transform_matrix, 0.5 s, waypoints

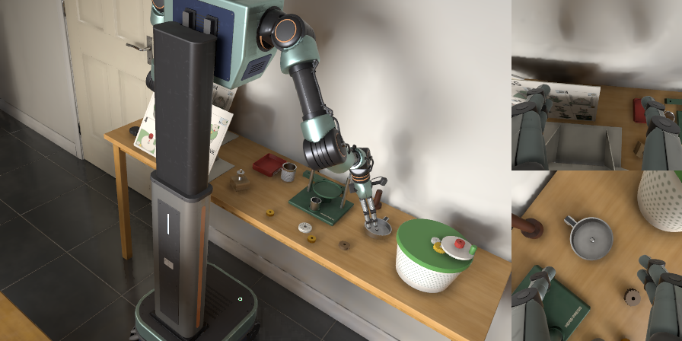R 309 -501 879, 23 -27 -94, -76 -65 0, 121, tips 0 -70 146, 12 68 147, -12 68 147. L 441 260 1162, 50 2 -87, 5 -100 0, 126, tips 0 75 145, 12 -74 147, -12 -74 147. Base. Camera -1003 -882 1862, 69 46 -55, 60 -79 10
right matrix: 0.613 -0.756 0.230 0.309 -0.708 -0.654 -0.267 -0.501 0.352 0.001 -0.936 0.879; gripper: 0.121; thumb: 0.000 -0.070 0.146; index: 0.012 0.068 0.147; middle: -0.012 0.068 0.147
left matrix: 0.866 0.046 0.497 0.441 0.040 -0.999 0.024 0.260 0.498 0.000 -0.867 1.162; gripper: 0.126; thumb: 0.000 0.075 0.145; index: 0.012 -0.074 0.147; middle: -0.012 -0.074 0.147
base: 0.000 0.000 0.000

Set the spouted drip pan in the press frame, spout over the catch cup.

right matrix: 0.522 -0.853 0.011 0.356 -0.853 -0.522 -0.014 -0.537 0.017 -0.002 -1.000 0.850; gripper: 0.122; thumb: 0.000 -0.070 0.145; index: 0.012 0.068 0.146; middle: -0.012 0.069 0.147
left matrix: 0.867 0.047 0.497 0.442 0.040 -0.999 0.023 0.259 0.497 0.000 -0.867 1.162
